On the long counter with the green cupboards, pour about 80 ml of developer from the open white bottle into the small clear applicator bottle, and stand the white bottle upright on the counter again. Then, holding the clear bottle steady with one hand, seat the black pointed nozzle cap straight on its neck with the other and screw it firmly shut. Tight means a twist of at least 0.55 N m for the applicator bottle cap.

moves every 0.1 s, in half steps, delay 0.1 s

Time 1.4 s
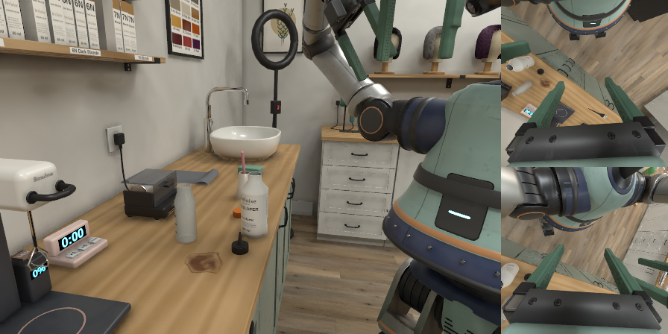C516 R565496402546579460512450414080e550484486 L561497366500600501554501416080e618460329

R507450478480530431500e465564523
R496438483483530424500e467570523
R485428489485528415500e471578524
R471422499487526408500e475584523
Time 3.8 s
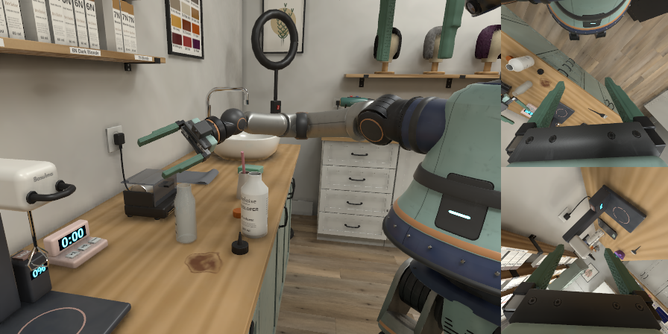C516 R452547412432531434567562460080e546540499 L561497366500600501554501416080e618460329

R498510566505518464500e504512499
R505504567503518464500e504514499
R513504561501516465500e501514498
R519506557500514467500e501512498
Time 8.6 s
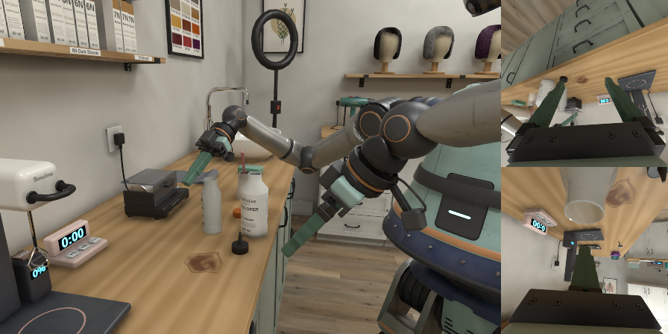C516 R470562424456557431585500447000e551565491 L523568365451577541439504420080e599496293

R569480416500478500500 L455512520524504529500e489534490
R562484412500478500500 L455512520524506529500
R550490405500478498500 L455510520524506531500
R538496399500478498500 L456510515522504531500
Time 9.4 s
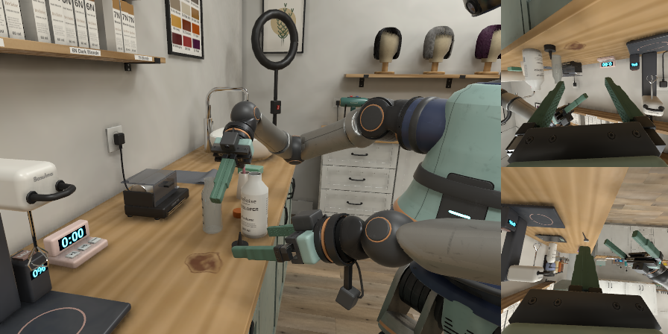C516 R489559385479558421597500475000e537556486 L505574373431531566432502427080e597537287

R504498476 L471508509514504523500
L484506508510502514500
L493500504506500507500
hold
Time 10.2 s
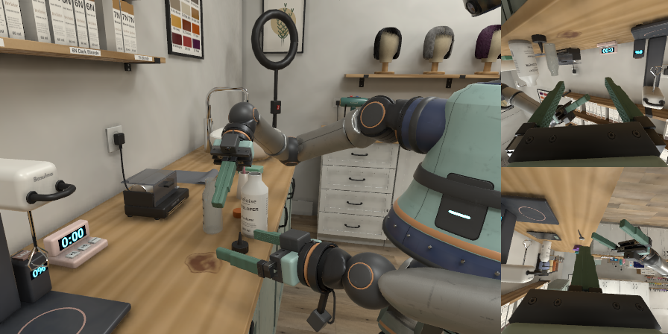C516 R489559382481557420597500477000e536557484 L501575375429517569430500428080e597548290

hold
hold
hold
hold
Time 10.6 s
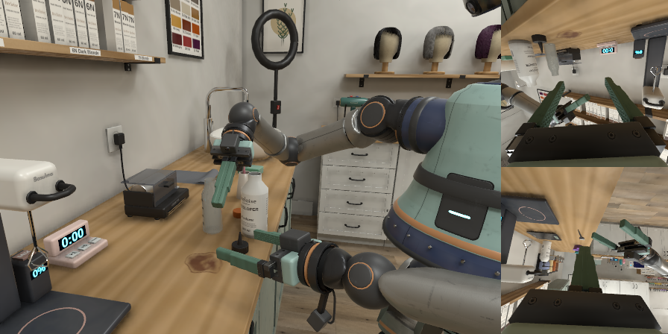C516 R489559382481557420597500477000e536557484 L501575375429517569430500428080e597548290

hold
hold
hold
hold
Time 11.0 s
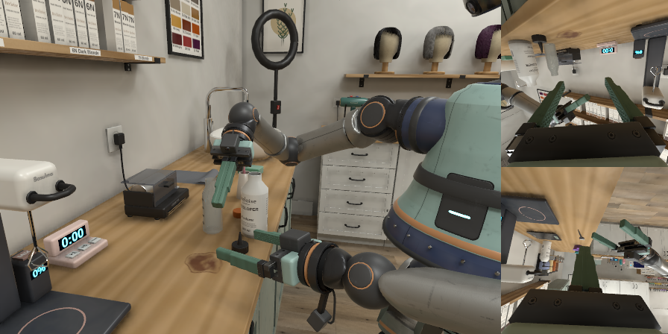C516 R489559382481557420597500477000e536557484 L501575375429517569430500428080e597548290

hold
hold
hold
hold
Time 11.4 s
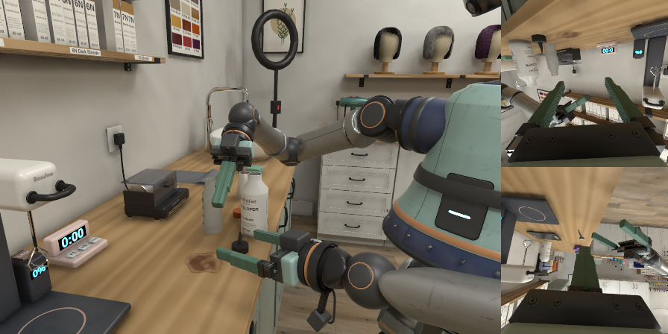C516 R489559382481557420597500477000e536557484 L501575375429517569430500428080e597548290

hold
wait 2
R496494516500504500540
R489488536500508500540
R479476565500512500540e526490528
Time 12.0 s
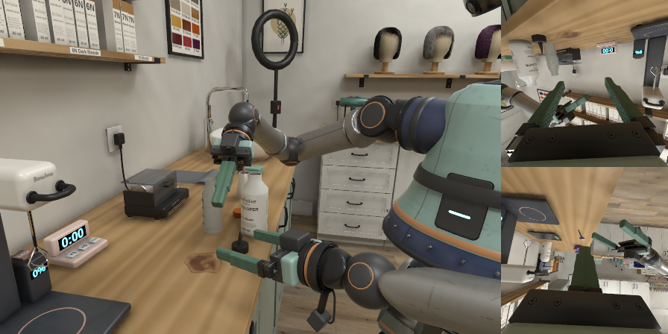C516 R488557386479557421597500474007e537556486 L501575375430517569430500428080e597548290

R471468590502516500540e532498529
R468462601502520500540
R467462605500520500540
R470466609500520500540
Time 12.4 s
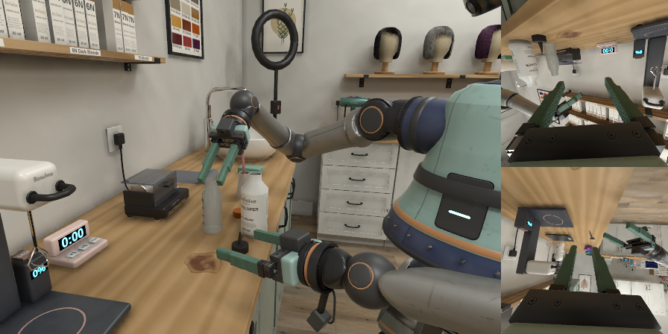C516 R483550404470557424593500463039e544557491 L501575375430517569430500428080e597548290

R477476611500522500537
R495496609502522500500
R511518609502522500500
R526532609502520500500
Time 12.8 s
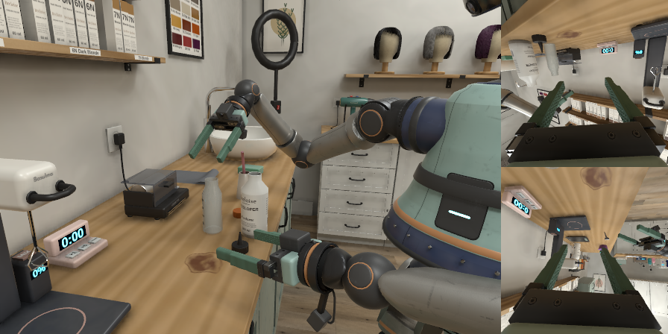C516 R480547428458557429586500449075e552565491 L501575375430517569430500428080e597548290

R532540609500522500500
R533542605500522500500
R531540597502518500500
R523530575501514498500
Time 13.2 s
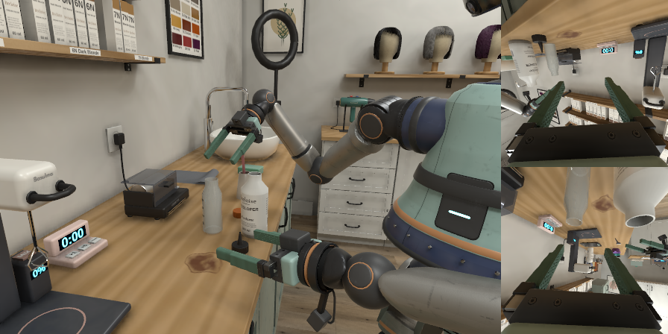C516 R486555451447557436577500436080e566576488 L501575375430517569430500428080e597548290

R514520548501510498500
R506510523
R502504508
hold
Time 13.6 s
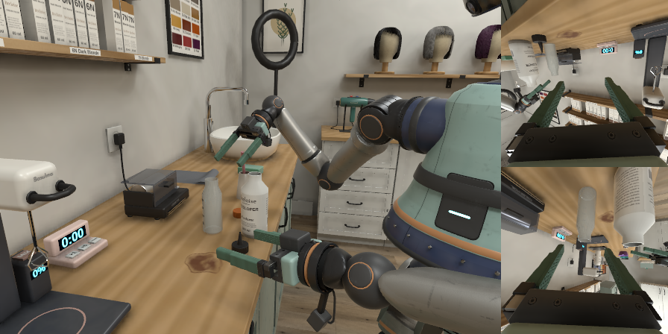C516 R489559460444557440573500432080e569578488 L501575375429517569430500428080e597548290

hold
R491508490500500500493
R480518478
R466532465
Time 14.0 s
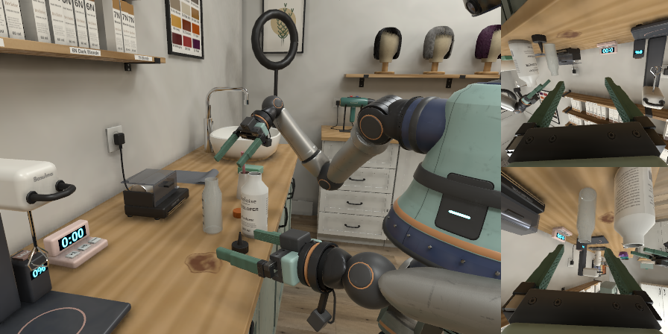C516 R488560458444558440573500432074e568578487 L501575375429517569430500428080e597548290

R458542457500500500493
R458542457
R466536463500500502496
R475524473
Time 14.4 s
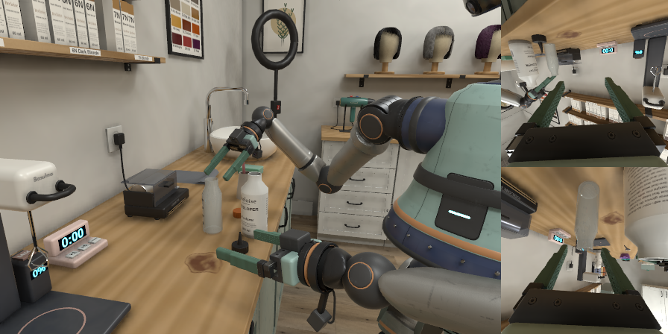C516 R479569450445558440573500432062e567580484 L501575375429517569430500428080e597548290

R485514483
R494506493
hold
R500500500
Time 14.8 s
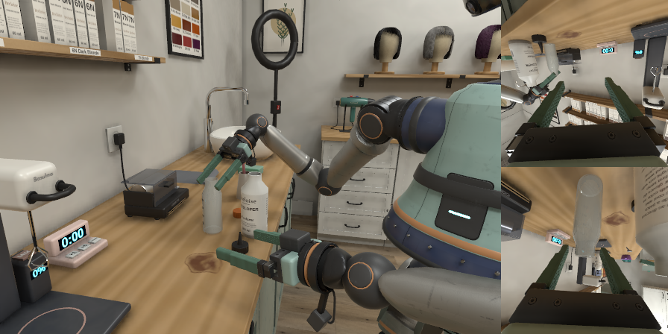C516 R476571447444557440573500432062e566581484 L501575375429517569430500428080e597548290

R500500500500500500493
hold
R500500500500500500493
hold
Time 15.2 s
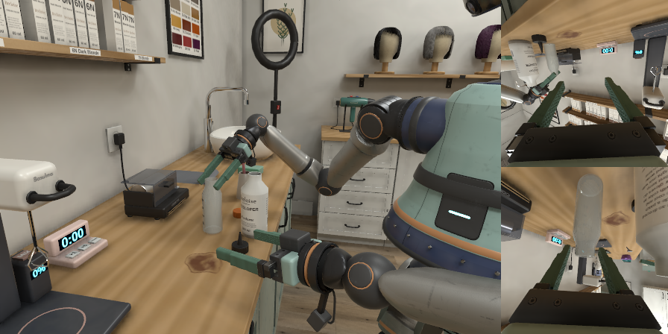C516 R476571447444557440573500432051e566581484 L501575375429517569430500428080e597548290

R500500500500500500493
hold
R500500500500500500493
hold
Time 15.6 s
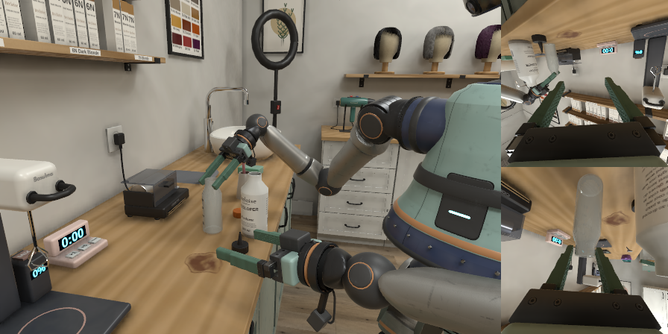C516 R476571447444557440573500432037e566581484 L501575375429517569430500428080e597548290

R500500500500500500493
hold
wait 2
R500494500500500500493
R500482500500500500504
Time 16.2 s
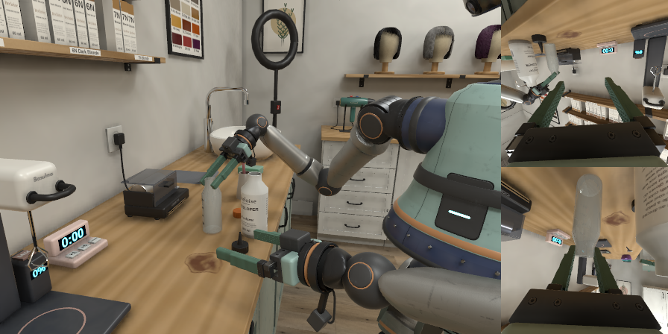C516 R476571447444557440573500432034e566581484 L501575375429517569430500428080e597548290

R498466490500498500500
R494456475500496500500
R488460452500492500500
R482472428500486500500
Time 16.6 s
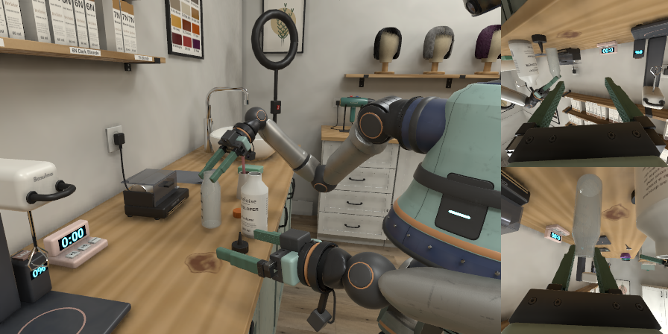C516 R475564443446558439575500434034e560577486 L501575375429517569430500428080e597548290

R478482413500484500500
R478488406498484500500
R482488404498482500500
R488490406498482500500
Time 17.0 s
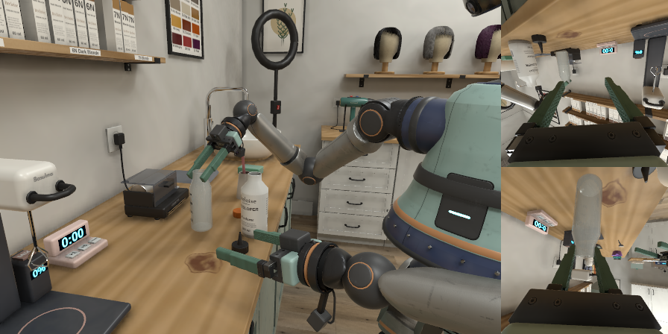C516 R471560424453558433582500443034e548570485 L501575375429517569430500428080e597548290

R505492408500482500500
R527496413500484500500
R544498414498484500500
R556498413498482500500
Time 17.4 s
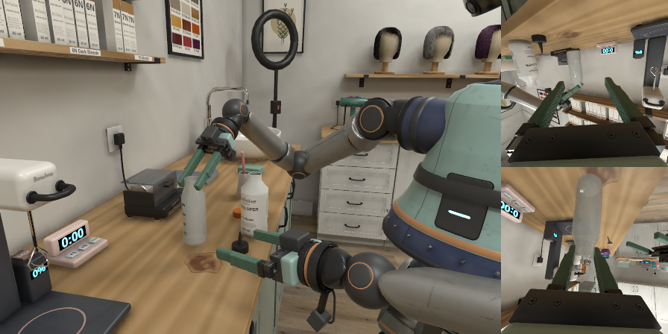C516 R474559404462558428589500454034e542567482 L501575375429517569430500428080e597548290

R559498417498480500500
R555500424500482500500
R546500439500486500500
R531498459498492500500
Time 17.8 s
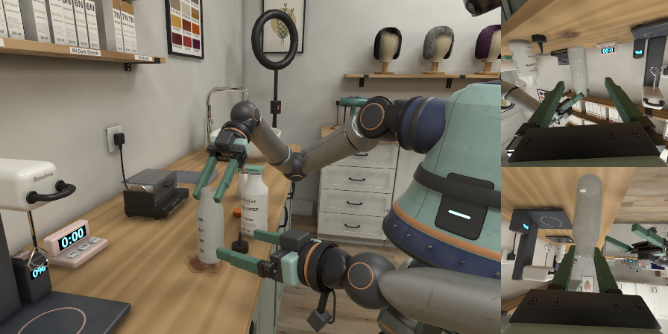C516 R486559387472558423594500466034e538567477 L501575375429517569430500428080e597548290

R517498477498494500500
R508500490
hold
hold
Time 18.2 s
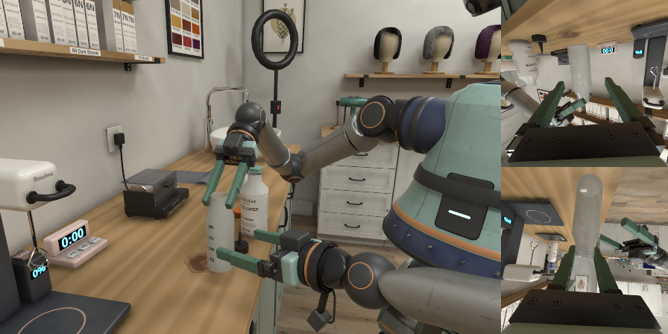C516 R489559382475557422595500469034e537568476 L501575375429517569430500428080e597548290

hold
L492498510503500503493
L483494523508500506500
L472490542513500511500
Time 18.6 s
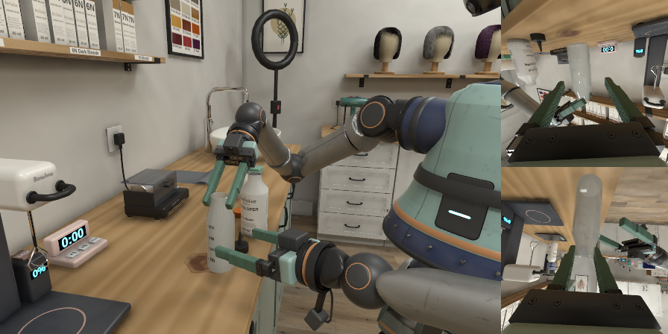C516 R489559382474557422595500469034e537568476 L499574378429514569430500429073e596551292

L462488553514500515500
L459490556512500514500
L460494547508500508500
L472496534505498505500
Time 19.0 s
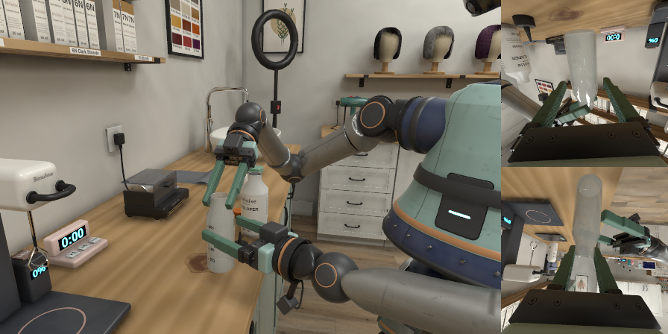C516 R489559383474557422595500469034e537568476 L490572389429501570430500429073e590558305

L484500519
L492500508500500500500
hold
hold
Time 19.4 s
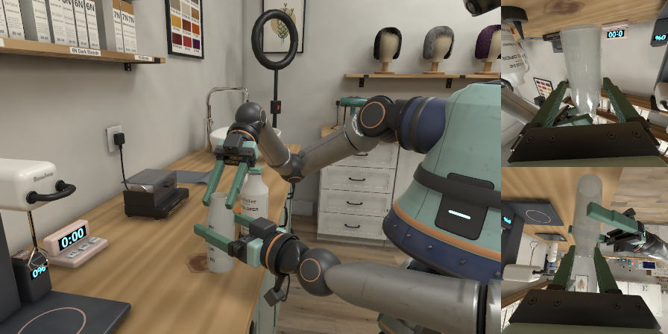C516 R489559383474557422595500469034e537568476 L488572392429500570430500429073e588558309

L502500500500500500493
hold
hold
L500500500500500500493
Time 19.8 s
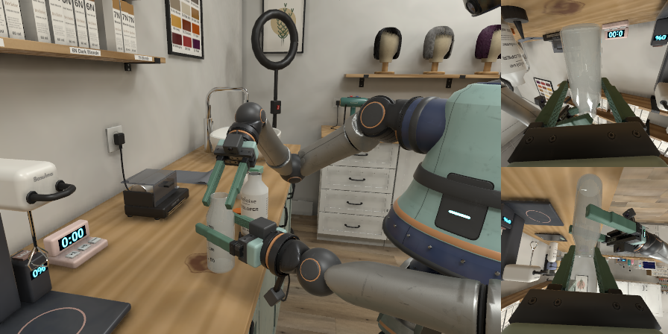C516 R489559383474557422595500469034e537568476 L488572392429500570430500429066e588558309

hold
L500500500500500500493
hold
L500500502500500500493
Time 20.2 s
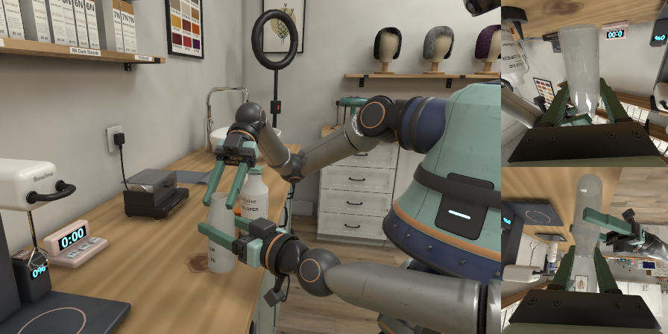C516 R489559383475557422595500469034e537568476 L488572391428500570430500428053e588558309

R498500500500500500500
hold
hold
hold
R500498498500500500524
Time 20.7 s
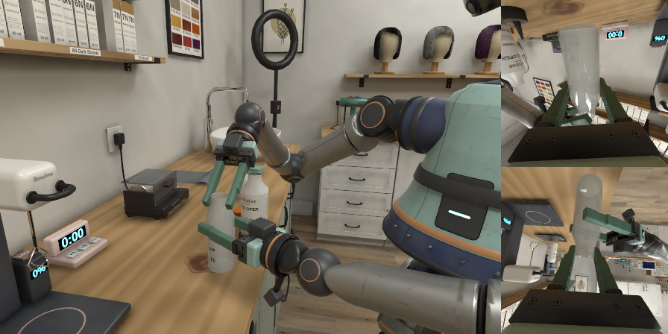C516 R489559383475557422595500469034e537568476 L488572391428500570430500428052e588558309

hold
hold
hold
hold
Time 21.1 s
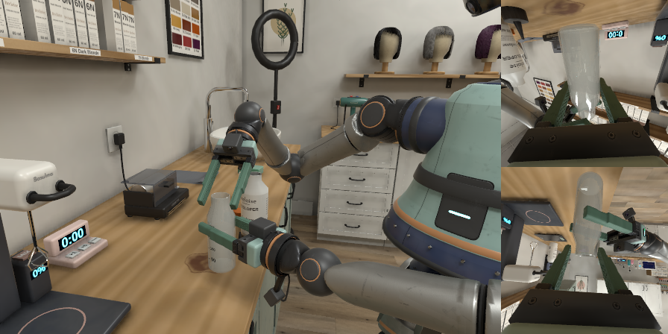C516 R489559382475557422595500469058e537568476 L488572392428500570430500428052e588558309

hold
R503498505
R506490517
R509478535
R512468557500502500500
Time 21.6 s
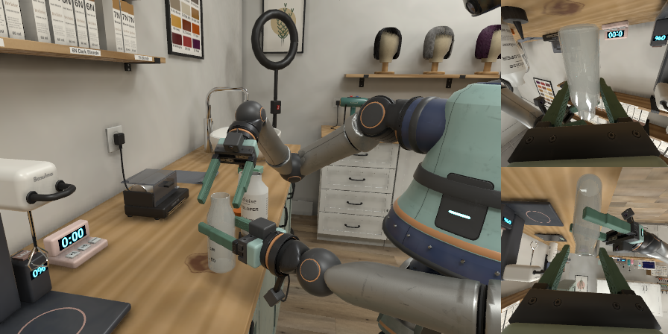C516 R490557385475557422595500469058e538567478 L488572392428500570430500428052e588558309

R515466577500504500522e528498530
R512472588502506500500e535510524
R506480596502508500500
R503486600502510500500
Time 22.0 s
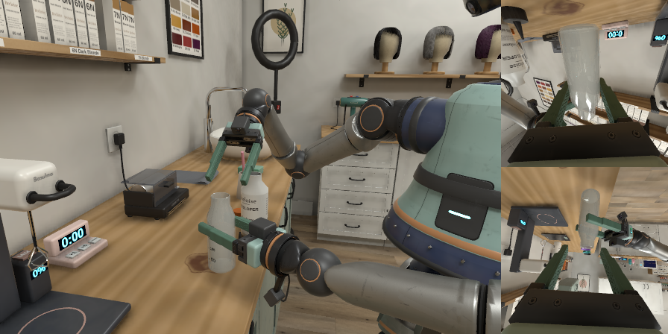C516 R493550402472558423594500466073e545568484 L488572391428500570430500428052e588558309

R503492600502510500500
R505494600502510500500
R514504594502508500500
R524522587501508498500e556520517
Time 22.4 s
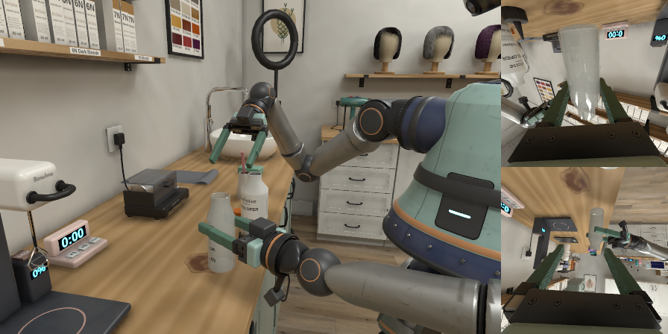C516 R494548423466558426591500459080e553572485 L488572392428500570430500428052e588558309

R534538578501510498500e581518527
R545550569502508500500e596520521
R550556566502508500500e603522509
R550558568501508498500e609516505
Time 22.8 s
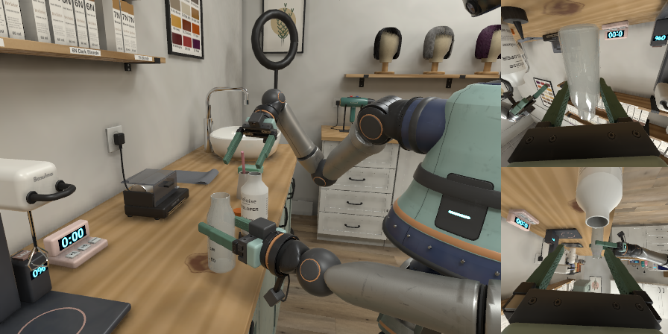C516 R502557440462559429588500453080e573577489 L488572392428500570430500428052e588558309

R548556566501508498500e600512497
R546554560502508500500e597502494
R538546550502506500500e579500492 L500500500
R528530536
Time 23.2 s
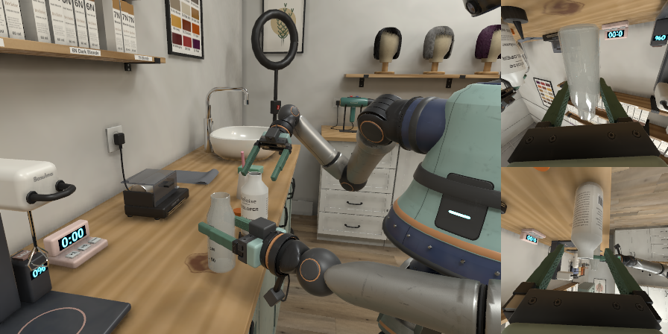C516 R513570455458560432585500447080e593579488 L488572392428500570430500428052e588558309

R515518519
R506508507
hold
R498500500500502500500
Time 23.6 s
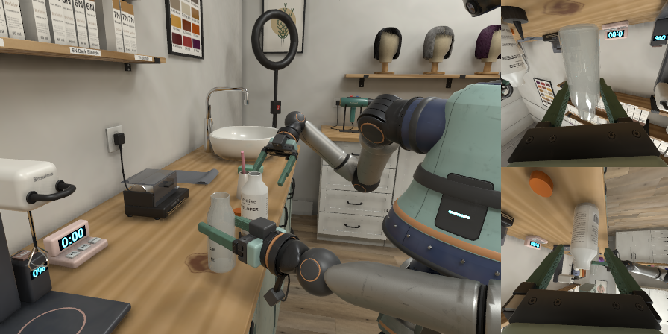C516 R515572458458560432585500447080e596579487 L488572392428500570430500428052e588558309

hold
hold
R495506489
R486516477
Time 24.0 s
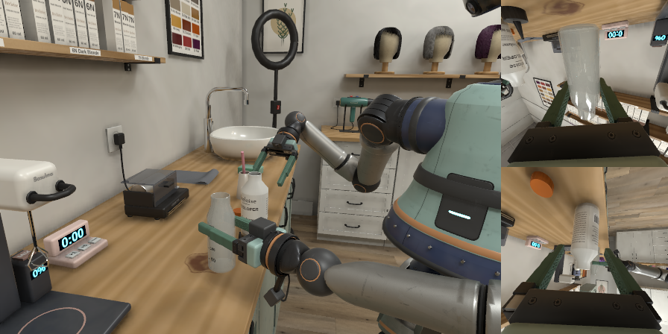C516 R514573457457560432584500446080e596580487 L488572392428500570430500428052e588558309

R478528464
R472536456
R472536456
R473536459
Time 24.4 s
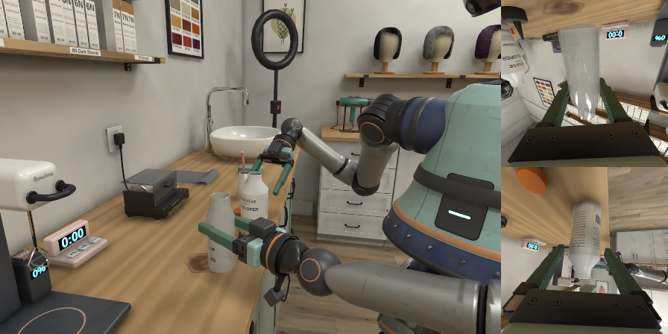C516 R509579449457560432585500447080e594583484 L488572392428500570430500428052e588559309

R476532463
R479528468
R486522477
R492514485500500500493
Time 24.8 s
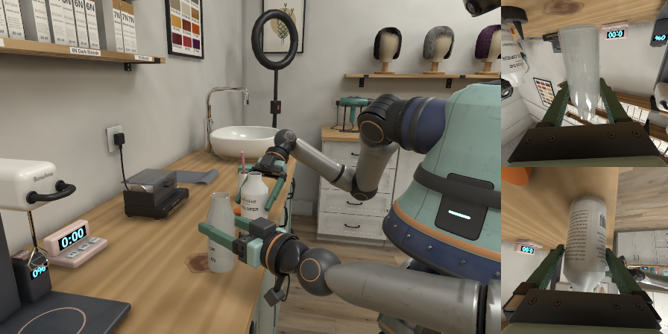C516 R505586441457560432585500447080e592585482 L488572392428500570430500428052e588559309

R496506493
R498502499500500500493
hold
R500500502500500500493
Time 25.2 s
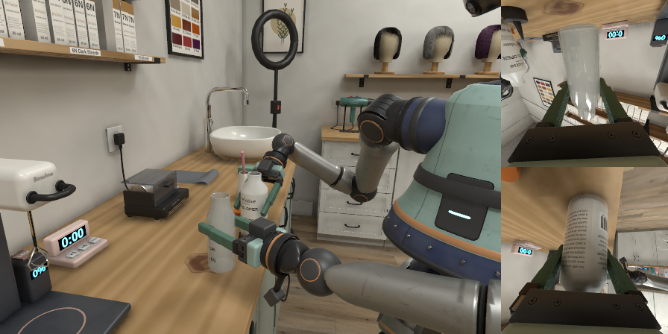C516 R504587440457560432585500447071e592585481 L488572392428500570430500428052e588558309

hold
R500498500 L500500502
R500484500 L498500509
R498466499 L492500518
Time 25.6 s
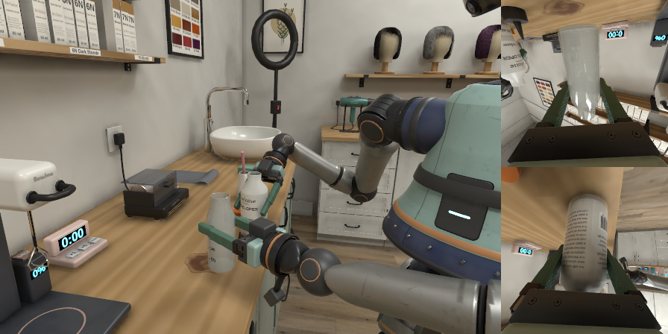C516 R504586440457560432585500447070e592585482 L488572392428500570430500428052e588559309

R488444495503500503500 L488502534
R476428488506502507500 L483504548
R450430476510502514500 L481504554
R429446464513504519500 L482504552
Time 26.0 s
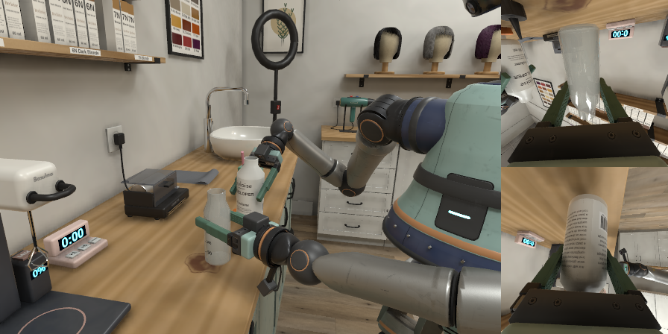C516 R498573437454561435584507446070e580581487 L484572402429500570430500429052e584559319

R415454458514506523500 L488504540
R408456453515506525500 L492502527
R408456453517504525500
R408456453517504525500 L499500502
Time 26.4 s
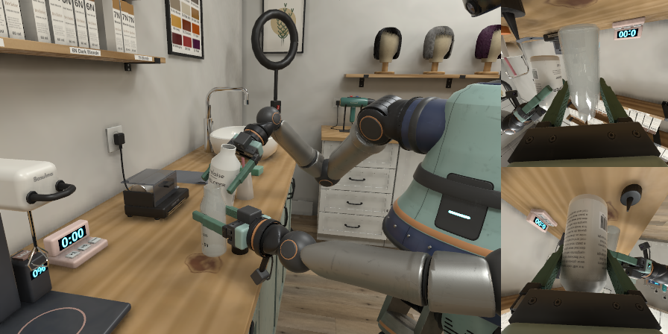C516 R479563427441559444579527445070e562572490 L482573408428500570430500428052e583559325

R406458454517506525500
R410460455517506527500
R428468463517504527500
R453480469520504528500
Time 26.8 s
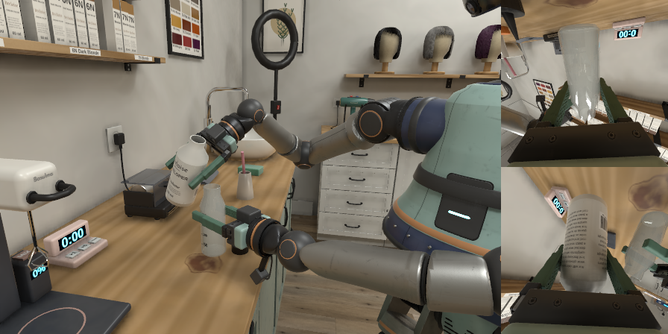C516 R461555418429553454570548447070e546558491 L482573408428500570430500428052e583559325

R483498475522502529500
R505510480522500531500
R517516485522500529500e517532494
R517516487522500529500
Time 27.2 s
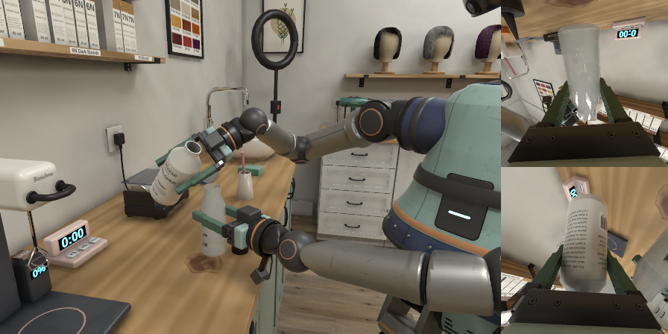C516 R460557413418543463557570456070e545559491 L482573408428500570430500428052e583559325

R514510488522498529500
R510504491524498529500
R505496497523500527500
R500492500519500526500
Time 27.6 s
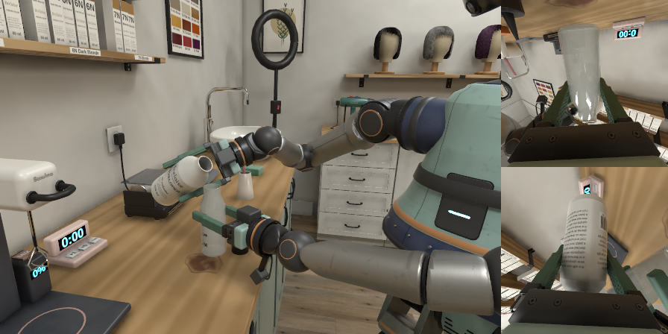C516 R462558411410530468540587470070e548564490 L482573408428500570430500428052e583559325

R499492502516500521500
R499492502510500514500
R498494500506500507500
hold
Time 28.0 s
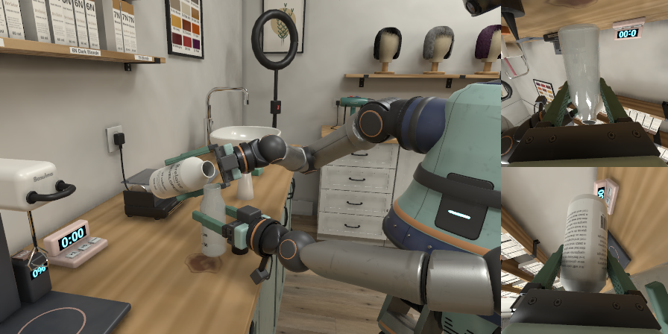C516 R462557412407523470530593477070e549565490 L482573408428500570430500428052e583559325

hold
hold
R499492504507500511500
R498486509515500519500
